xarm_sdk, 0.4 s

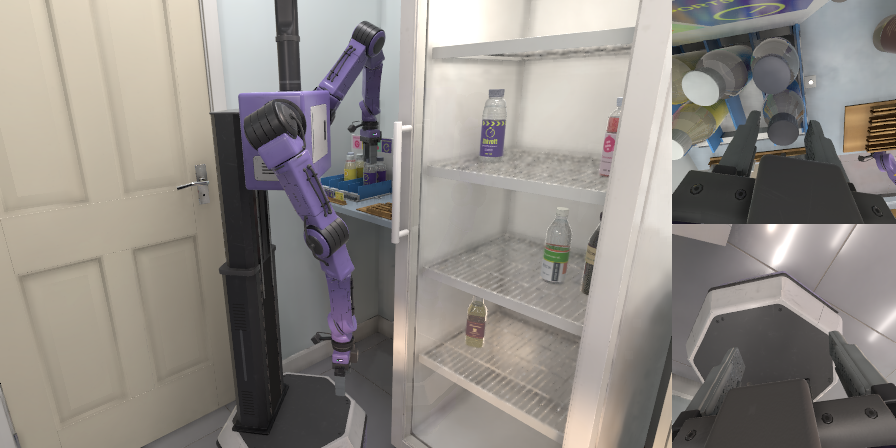R 199 -90 469, 0 0 -100, 0 -100 0, 94. L 214 557 1055, 0 0 -100, 51 -86 0, 50. Base. Camera 395 -1203 1341, -18 94 -30, 98 18 -2
right.set_servo_cartesian([199.1, -89.9, 468.6, 179.9, 0.1, -0.3])
right.set_gripper_position(850)
left.set_servo_cartesian([214.1, 556.8, 1055.1, 179.8, -0.1, 30.8])
left.set_gripper_position(454)
base.move(0.0, 0.0, 0.0)

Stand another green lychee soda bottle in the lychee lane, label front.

right.set_servo_cartesian([199.3, -89.9, 468.6, 179.9, 0.1, -0.3])
left.set_servo_cartesian([242.0, 544.2, 1087.6, 179.7, -0.1, 21.2])
